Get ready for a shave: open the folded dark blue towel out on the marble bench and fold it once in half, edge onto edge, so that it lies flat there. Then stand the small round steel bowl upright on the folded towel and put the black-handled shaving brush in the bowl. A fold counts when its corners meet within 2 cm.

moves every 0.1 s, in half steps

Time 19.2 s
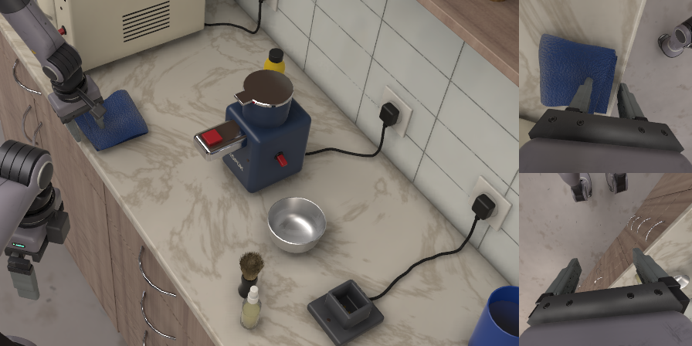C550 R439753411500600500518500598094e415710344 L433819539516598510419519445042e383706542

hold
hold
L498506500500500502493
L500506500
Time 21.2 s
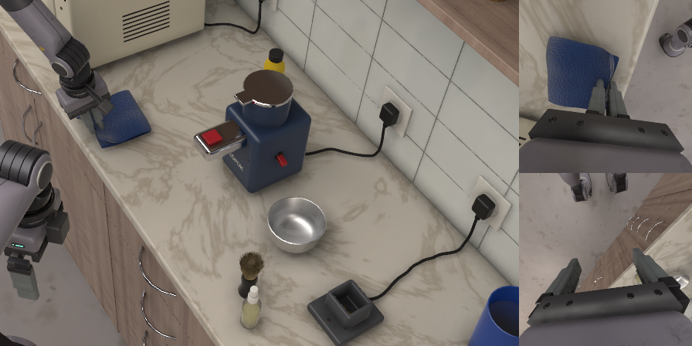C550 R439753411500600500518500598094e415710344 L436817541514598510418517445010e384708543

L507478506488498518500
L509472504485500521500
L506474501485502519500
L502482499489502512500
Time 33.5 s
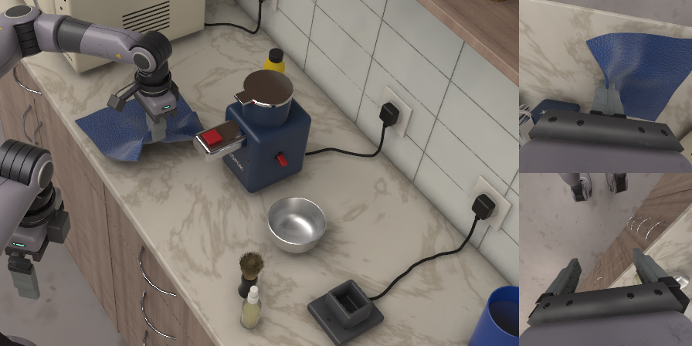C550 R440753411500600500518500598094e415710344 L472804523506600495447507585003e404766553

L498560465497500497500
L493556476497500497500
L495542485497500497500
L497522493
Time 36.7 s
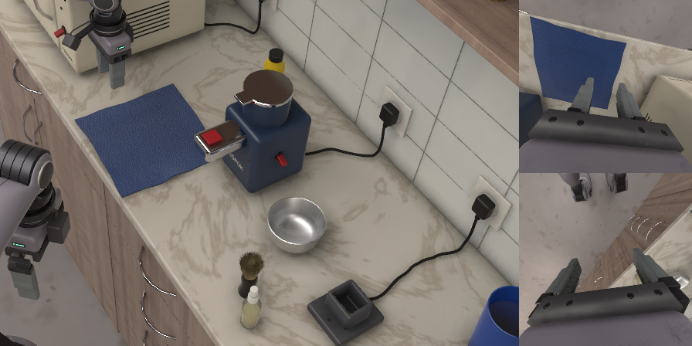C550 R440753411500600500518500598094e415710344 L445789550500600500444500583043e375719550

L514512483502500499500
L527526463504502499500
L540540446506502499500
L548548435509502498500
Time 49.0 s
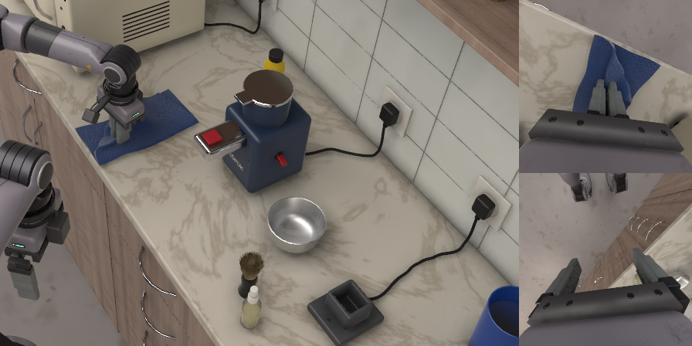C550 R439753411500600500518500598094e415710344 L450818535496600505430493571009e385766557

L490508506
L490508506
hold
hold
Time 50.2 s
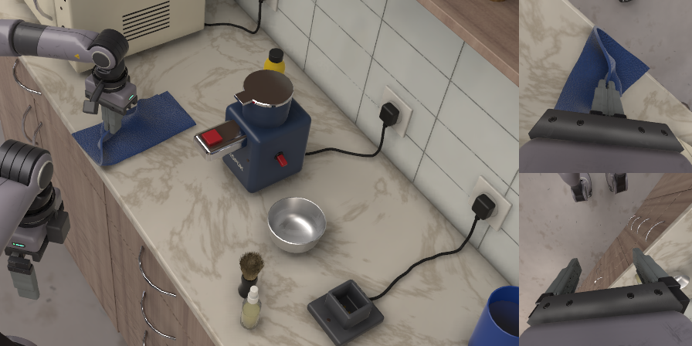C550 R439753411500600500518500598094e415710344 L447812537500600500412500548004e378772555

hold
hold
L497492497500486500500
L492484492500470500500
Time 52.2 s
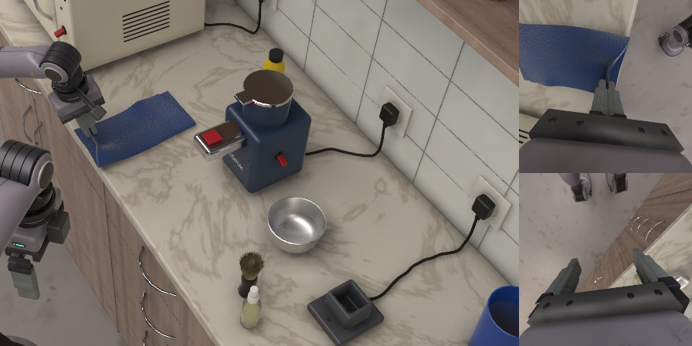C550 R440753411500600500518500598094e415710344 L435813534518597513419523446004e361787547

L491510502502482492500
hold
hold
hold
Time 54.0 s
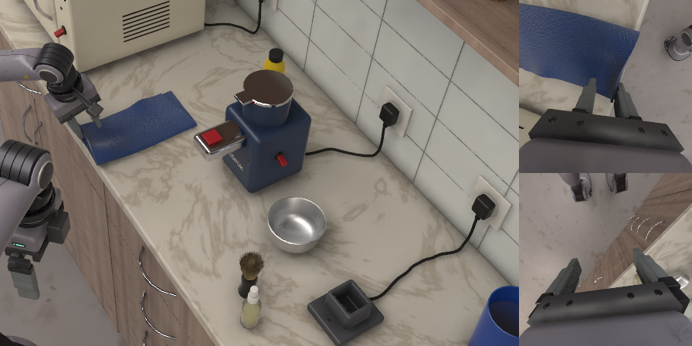C550 R440753411500600500518500598094e415710344 L434816539521597515421526444035e356788545

L500490500
L502468500
L511450505499500504500
L527438515496502507500e555456538
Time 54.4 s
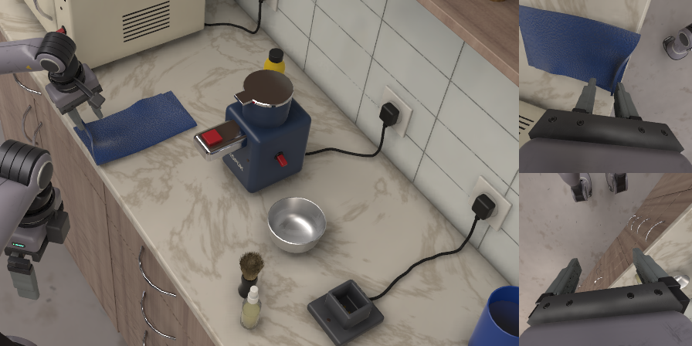C550 R439753411500600500518500598094e415710344 L435808539519597515421524444035e360787547

L546442523491502512503e569434545
L563456527488500516500e581430542
L571468531486500517505
L570472533486502517500
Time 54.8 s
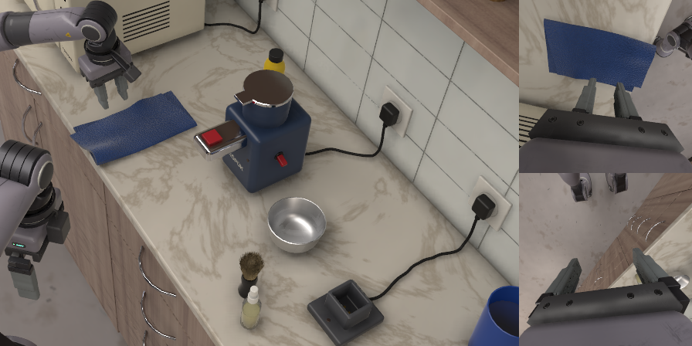C550 R440753411500600500518500598094e415710344 L449798546507600505418509443039e376772555

L561474529489502514500
L546480521493502511500
L528488513497500505500
L511496507498500501500
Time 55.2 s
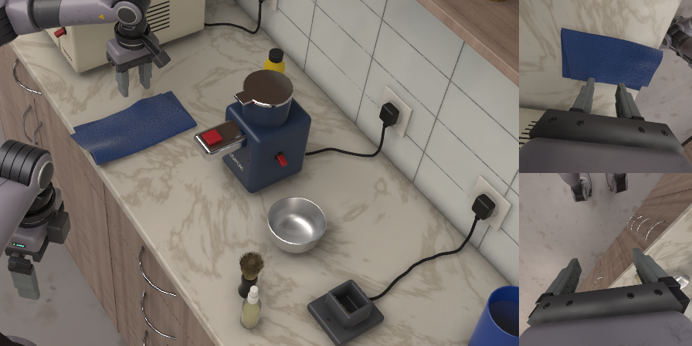C550 R440753411500600500518500598094e415710344 L458795549500600500417500444040e388762557

hold
hold
hold
L511516513502498500500
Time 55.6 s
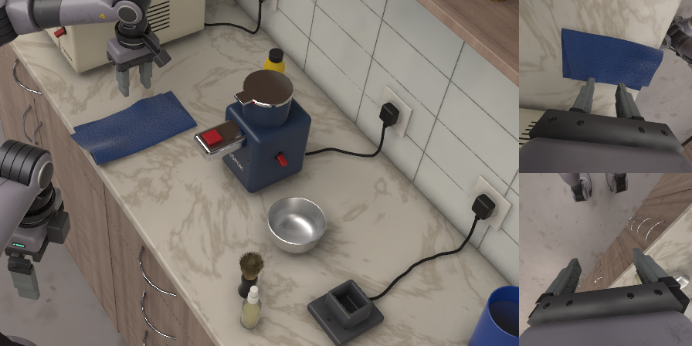C550 R440753411500600500518500598094e415710344 L458795550500600500417500444040e389762557

L523532526502496500500
L534548539500492500500
L542558547500490500503
L544562549500492500500
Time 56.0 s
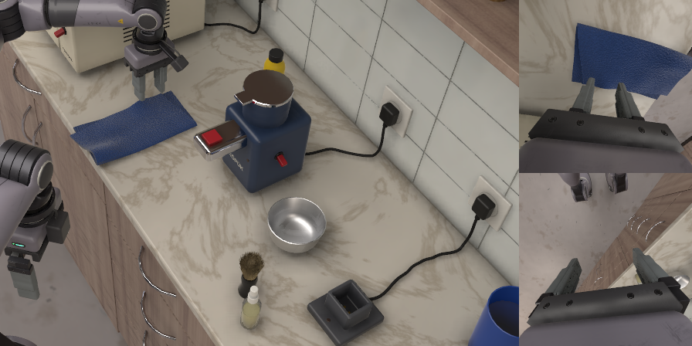C550 R439753411500600500518500598094e415710344 L466806558499600500421499439040e393758557

L542558547502492499500
L532550538502494499500
L523542526500496498500
L513536513
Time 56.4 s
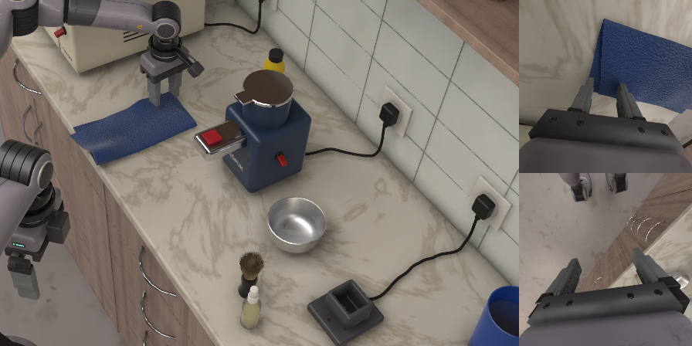C550 R440753411500600500518500598094e415710344 L472817566500600500423500436043e401751555

L505532505
L501518502e507494496
L500506500e503494497
L500506500
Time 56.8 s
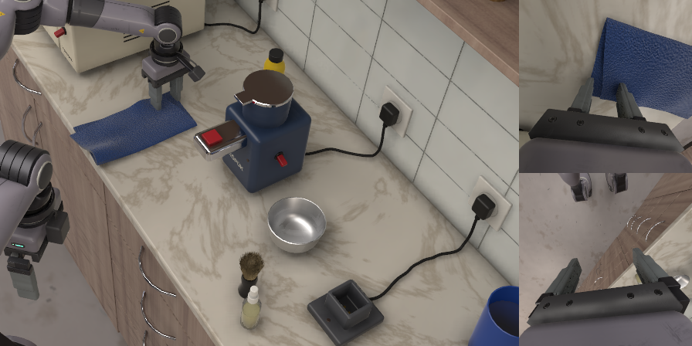C550 R439753411500600500518500598094e415709343 L473819566500600500423500436043e403750554

hold
L500506500502498500492
hold
hold
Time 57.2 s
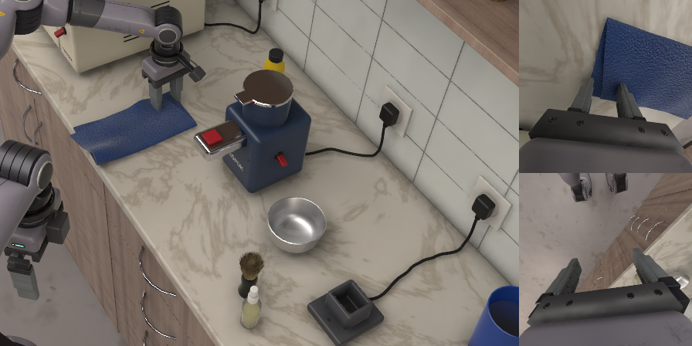C550 R439753411500600500518500598094e415710344 L473819566500600501424500435043e403750554

hold
hold
hold
L500506502500500498493
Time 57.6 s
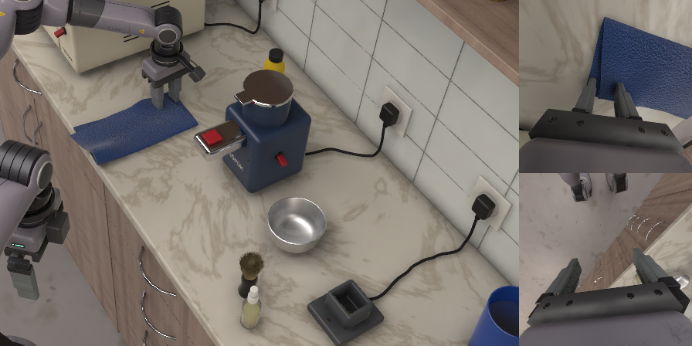C550 R439753411500600500518500598094e415710344 L473819566500600500424500435028e403750554

L498506500
L496506499500500500490
L495506497
L495506497500500500492
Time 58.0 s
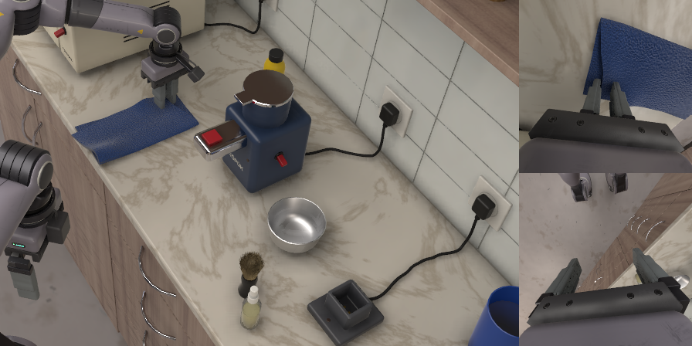C550 R439753411500600500518500598094e415710344 L472819565500600500424500435016e402750554

L493506496
L491506496500500502492
L491506496
L493508496501500502494
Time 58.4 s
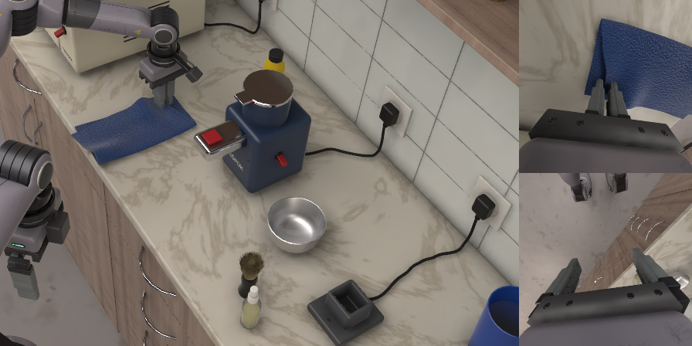C550 R439753411500600500518500598094e415710344 L471819564500600500424500435004e401752555

L493508496502500500494
L493508496
L491508494
hold
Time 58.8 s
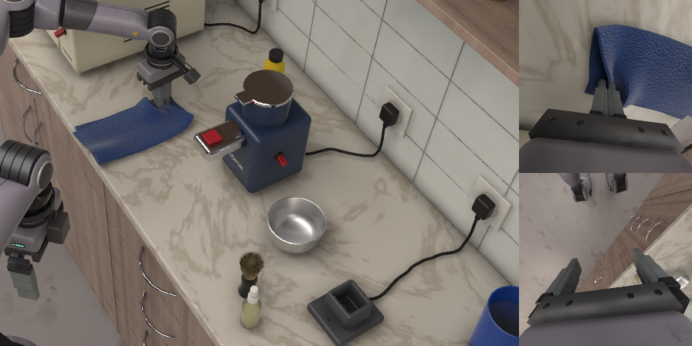C550 R439753411500600500518500598094e415710344 L471819564501600501424502435004e399753555

L493508496
L494504499497500503500
L502488500496504507500
L510470502494508509500
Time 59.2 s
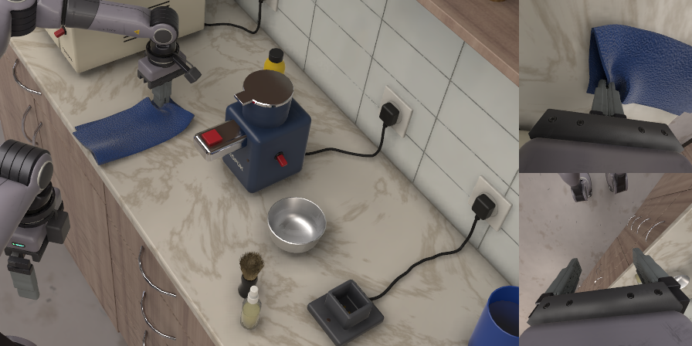C550 R440753411500600500518500598094e415710344 L471817564498600499422498437003e400752555

L519460505491508510500
L523462507491508512500
L524472510490510514500
L524480510489510514500e578470457
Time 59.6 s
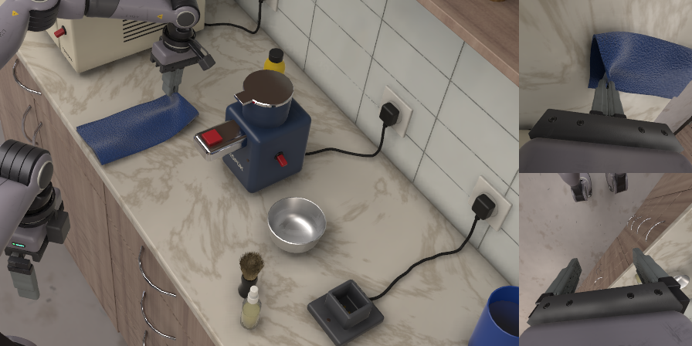C550 R440753411500600500518500598094e415710344 L476811565488599492419486443003e412743550

L519490507e553484469
hold
L500500500500500500500
hold
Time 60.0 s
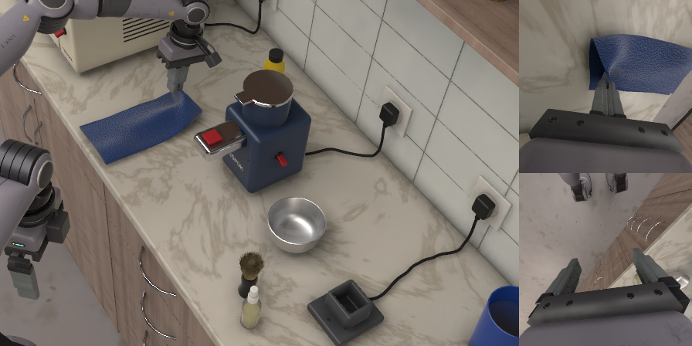C550 R439753411500600500518500598094e415709344 L477810566486599491419483445003e419741546

hold
hold
L499512504
L498524508500500498500e505500497
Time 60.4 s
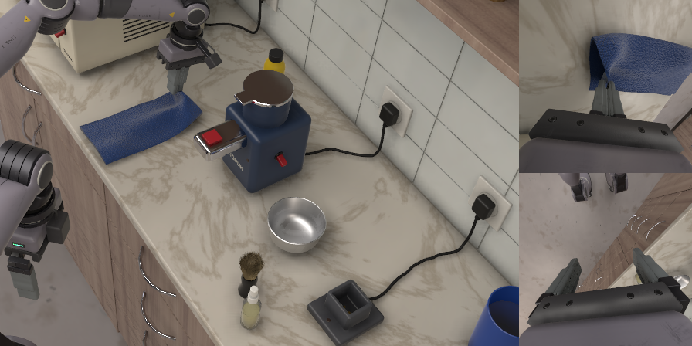C550 R439753411500600500518500598094e415710343 L477812566486599491419483445003e419742546

L498528510e503498495
L498522508502500499500
L499514506502500499500
L499506504
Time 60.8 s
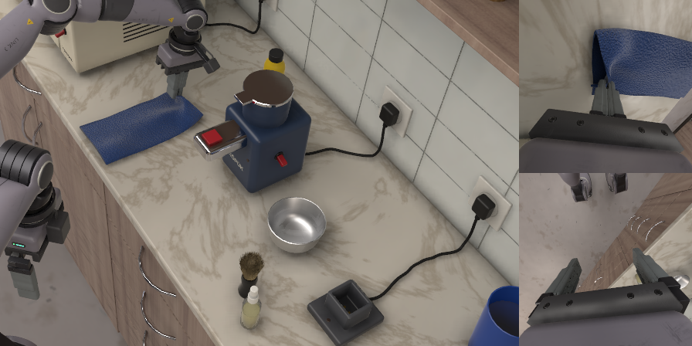C550 R440753411500600500518500598094e415710344 L477815568487599492418485444003e420742545

hold
hold
L500500498500500500531
hold
hold
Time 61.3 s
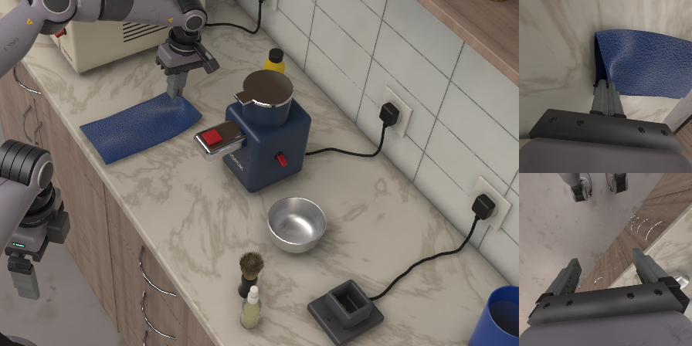C550 R440753411500600500518500598094e415710344 L477816568487599492418485444003e420742545

hold
hold
hold
hold
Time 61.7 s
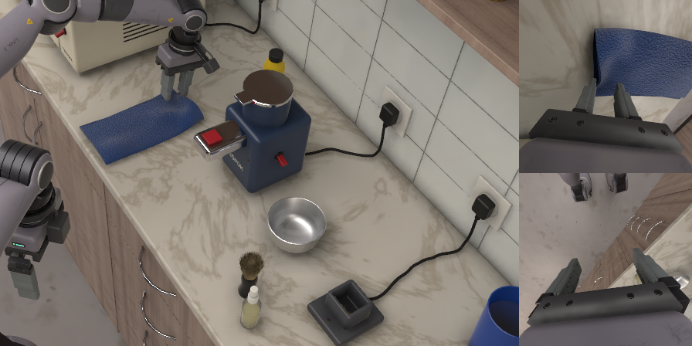C550 R440753411500600500518500598094e415710344 L477816568487599492418485444034e420742545

L500484500
L499458498
L492440482500502498500
L485432461501508496503
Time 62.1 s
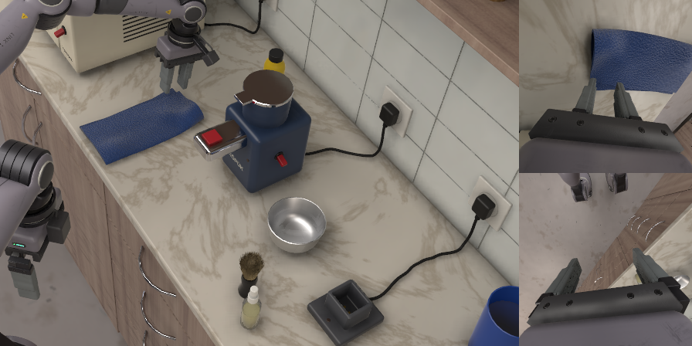C550 R440753411500600500518500598094e415710344 L476808566488599492418486445034e416739547

L477436441504512493500e428504536
L472448426506512491505e425534538
L474456420507514489500
L474458420507514489500
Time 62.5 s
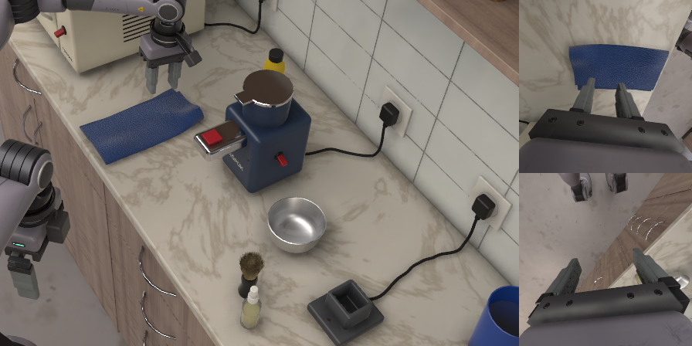C550 R439753411500600500518500598094e415709344 L471795552495600498412494453039e401744554

L475462430504512491500
L480470448503510495500
L487482468500506498500
L493494486500502500500
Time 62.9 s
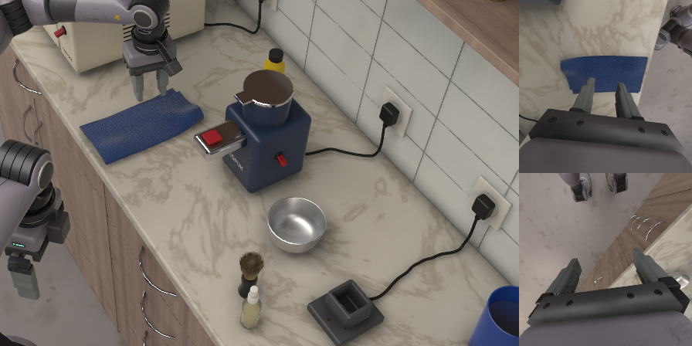C550 R439753411500600500518500598094e415709343 L466789540500600501409501459039e398753556

hold
hold
L503504503498500500497
L516516510498506500500
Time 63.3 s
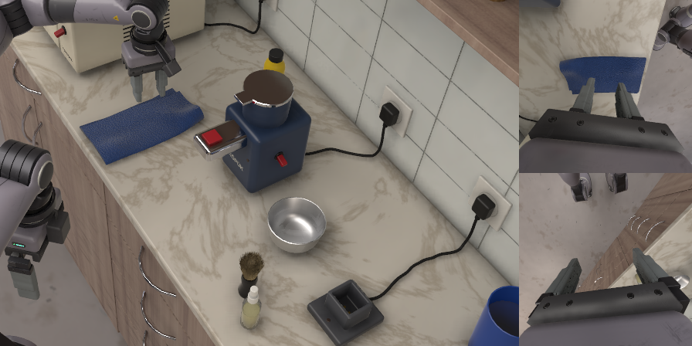C550 R439753411500600500518500598094e415709343 L466789540500600501409501459039e398753556

L532532520500512500492
L550550530500518500500
L562560535500522500495e549428475
L565564538500524500500
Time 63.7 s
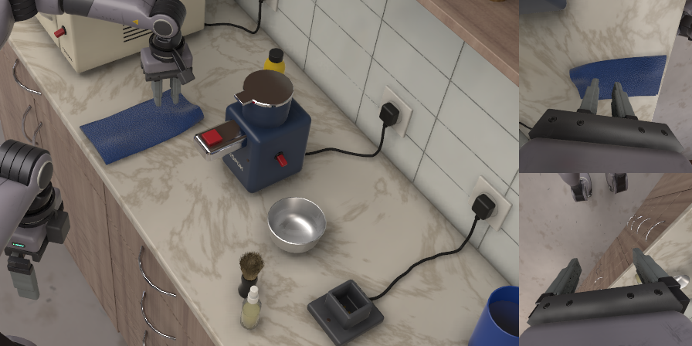C550 R439753411500600500518500598094e415710343 L476799545499600500404500471026e404739552

L563564538498522500500
L546558531499518498500
L527552525500512498500
L508540520
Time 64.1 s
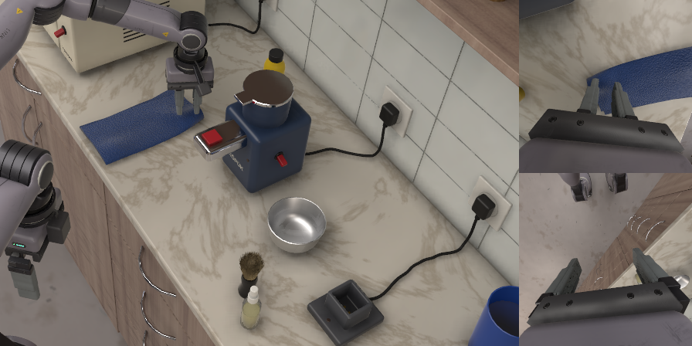C550 R440753411500600500518500598094e415710344 L486812552499600500401499484026e417737546

L498532516500500498497
L490526514
L489522514
L491520512
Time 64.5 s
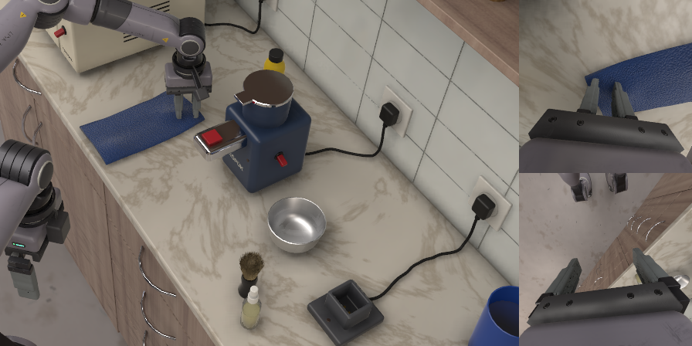C550 R440753411500600500518500598094e415710343 L485818555500600500401500484024e417739547

L493518511
L497512505
L497502503
L498482501
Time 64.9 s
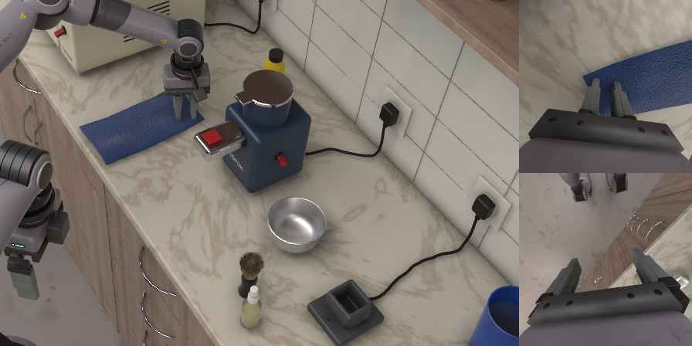C550 R439753411500600500518500598094e415710344 L484819556500600500401500484023e417740547

L495460497500500502504
L485442484
L472434469500500500509
L460430453e442514529
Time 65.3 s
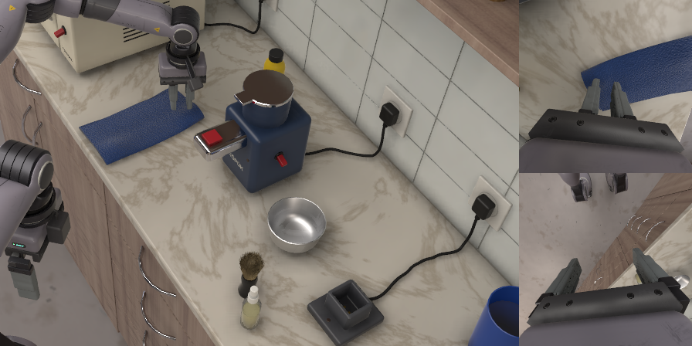C550 R440753411500600500518500598094e415710344 L481808553500600500401500484031e410738550

L452430443500500500507e439540531
L446432440
L448434442500500502503
L458446453
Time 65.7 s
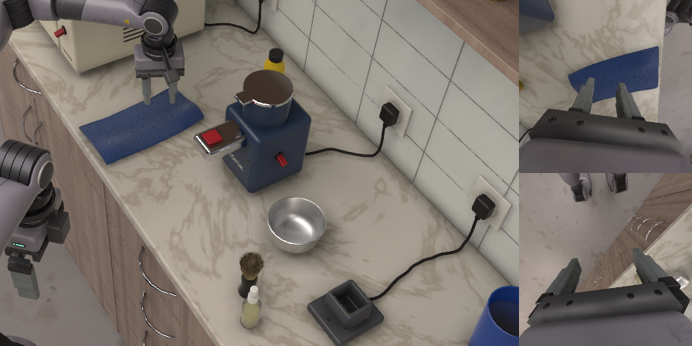C550 R439753411500600500518500598094e415710344 L470793541501600500401501484041e399749555

L467462465
L482480481
hold
hold
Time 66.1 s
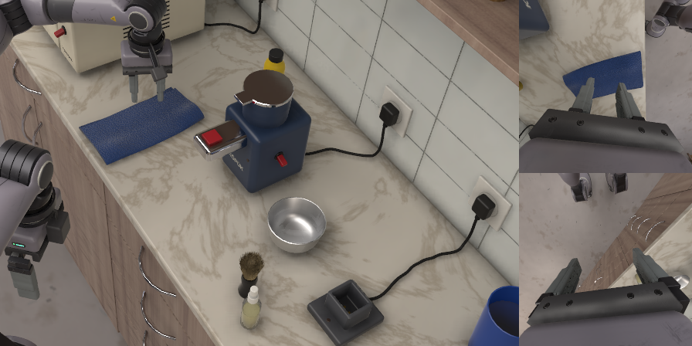C550 R439753411500600500518500598094e415710344 L465787536500600500401500484041e398752556

hold
L513514513500500500496
L528532527500498500489
L542548541500494500500
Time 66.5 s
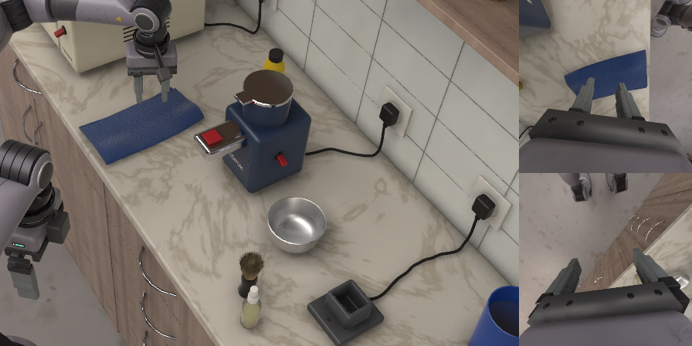C550 R439753411500600500518500598094e415710344 L468791539500600500401500483033e399749555

L552556549500494500490
L557560553500494500500
L557562553500494498495
L551558547500494498500
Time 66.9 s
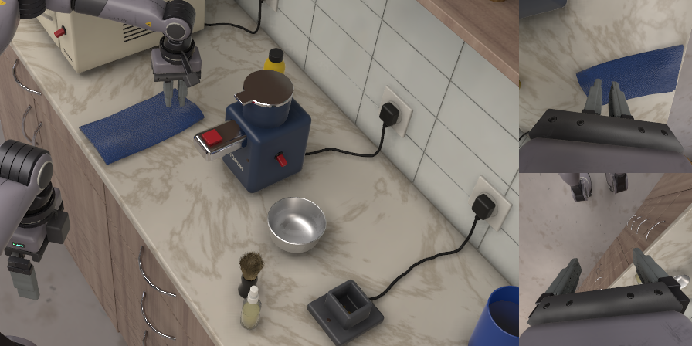C550 R440753411500600500518500598094e415710343 L480804550499600500402499478018e409736550

L542554541500494498500
L526548531
L507544522
L496534516
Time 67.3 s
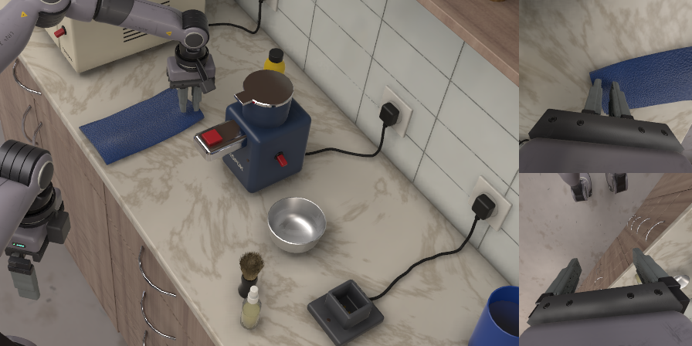C550 R440753411500600500518500598094e415710343 L486815557499600500403499476018e418738545

L493526513
L493520513
L493518511
L497512505
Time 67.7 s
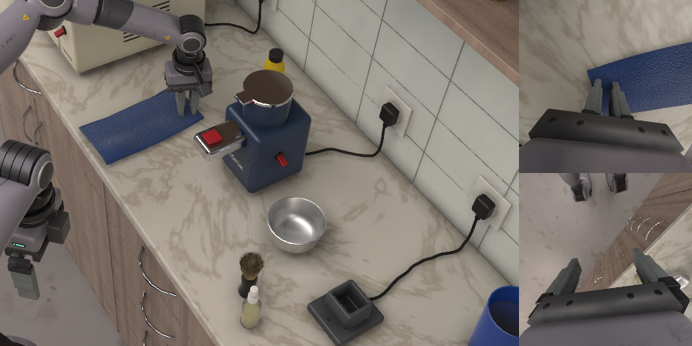C550 R440753411500600500518500598094e415710343 L485819559500600499403500476018e418740546

L498502501
L496484501
L495462497500500502504
L490444483e470490513
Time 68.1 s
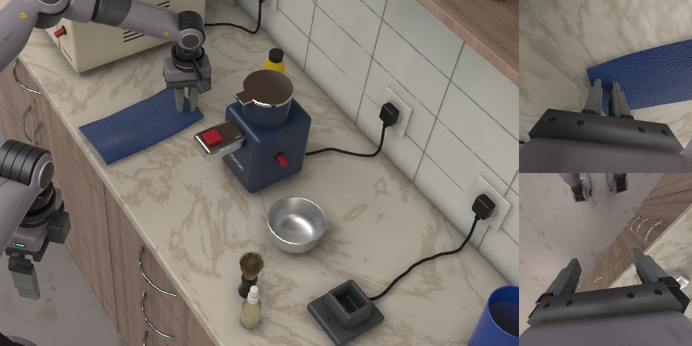C550 R440753411500600500518500598094e415710343 L484816559499600499403499476018e416739547

L479438466500500500509
L464440450
L454442436500500500515
L451442431
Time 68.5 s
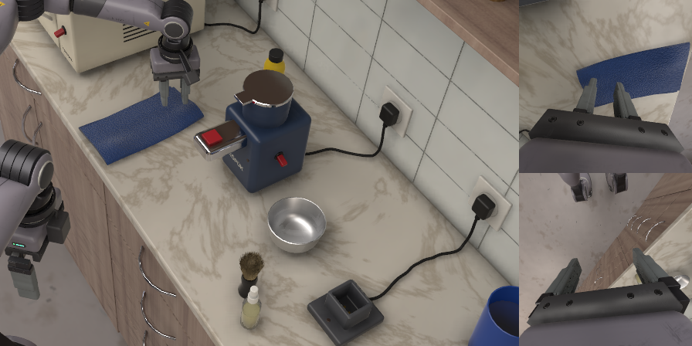C550 R440753411500600500518500598094e415710344 L477802549500600500403500476033e405740553

L451440431500500502505
L451442431
L452446435
L459456447
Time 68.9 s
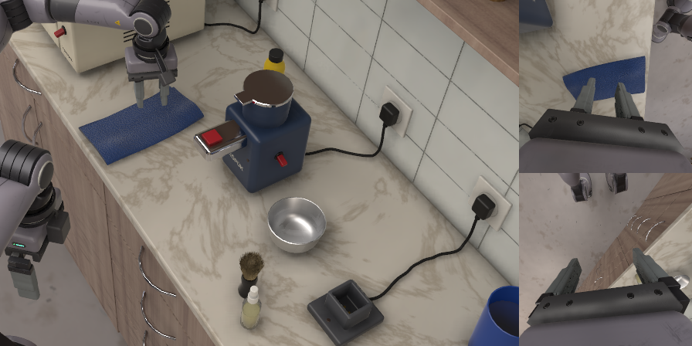C550 R440753411500600500518500598094e415710344 L466789535501600500403500476038e398751556

L470468462
L484484480
L495494495500500502503
hold
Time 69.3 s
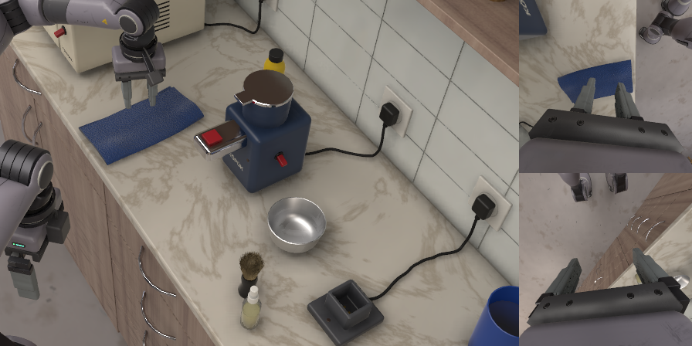C550 R440753411500600500518500598094e415710343 L462785530500600500403500476038e398752556

hold
hold
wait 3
L500502500
L499504498498500500500
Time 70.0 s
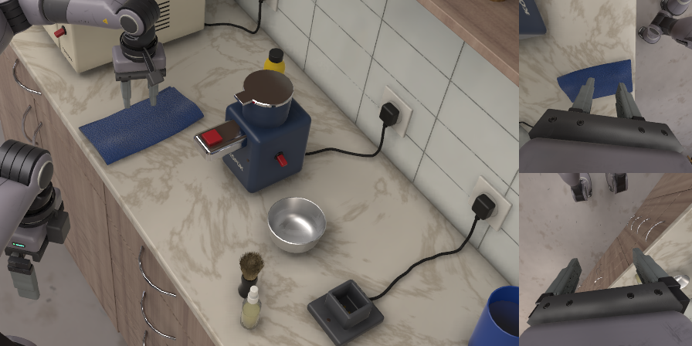C550 R440753411500600500518500598094e415710343 L462785530499600500403499476041e398752556

L499506496496498499500
L499506494496496499500
L500508492496496501500
Re500500502 L501512488496496501500e502512499
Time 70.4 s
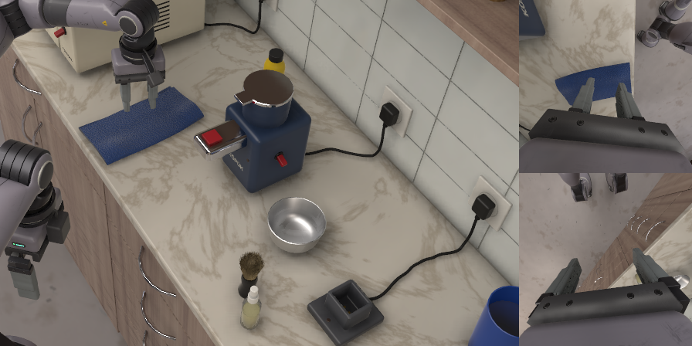C550 R440753411500600500518500598094e415710343 L462786529500600497404499474041e398754556

L501514486496496501500e504518499
L503512480494496501500e507522497
L504514476492496500500e509522496
L507514471492496500500e509522496
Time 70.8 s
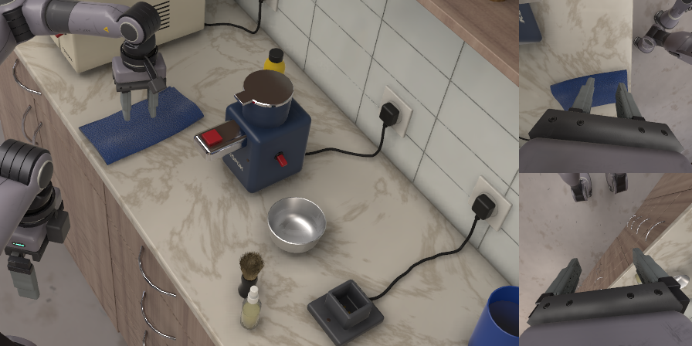C550 R439753411500600500518500598094e414709344 L462789525499600492404497471041e400758555

L508514467494498501500e516522494
L509512461494500501500e523520491
L510510457494500501500e525520490
L511506453494500499500e528514488
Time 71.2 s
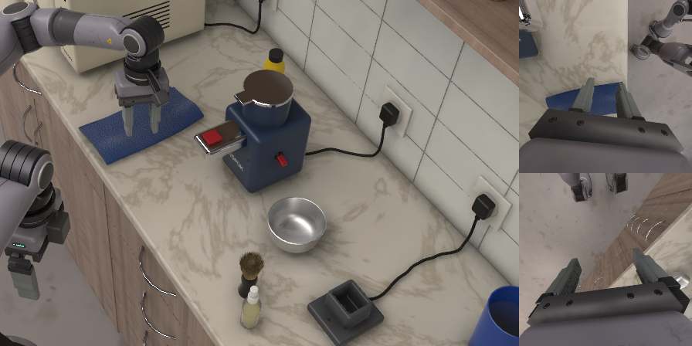C550 R440753411500600500518500598094e414710344 L464792517499599487405495470041e404763553

L514504450494502499500e530512487
L515502446496504499500e532512485
L515498446499506498500e537506482
L513494446500506498500e537496484
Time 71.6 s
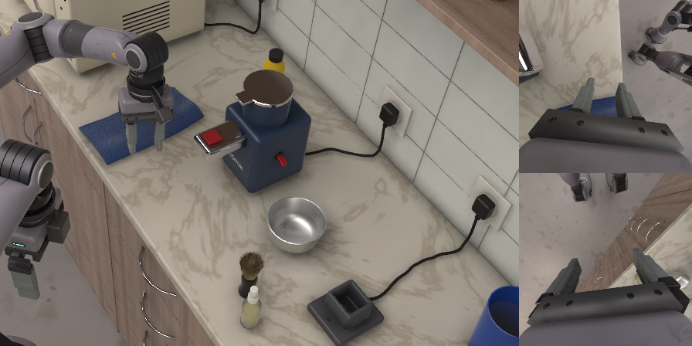C550 R440753411500600500518500598094e415709344 L467792505499599485404495472041e411765550

L512490447500506498500e540492481
L512486449503506497500e535490484
L512486451505506495500e535484482
L509484455507506496500e533480483
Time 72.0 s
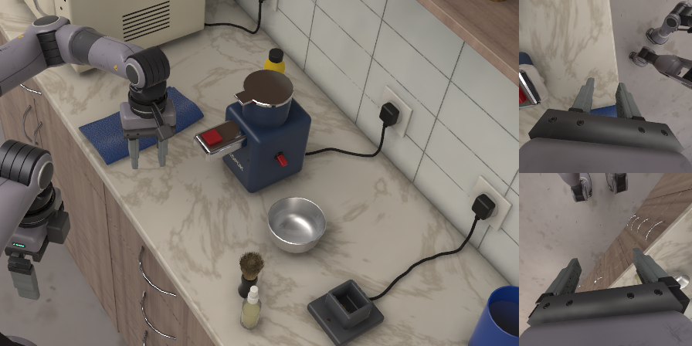C550 R440753411500600500518500598094e414710344 L469790494501599487403498477041e419763546

L507484461507506496500e531476483
L506482466508504494500e526480484
L507482471508504494500e527478482
L506484475508504494500e522474485
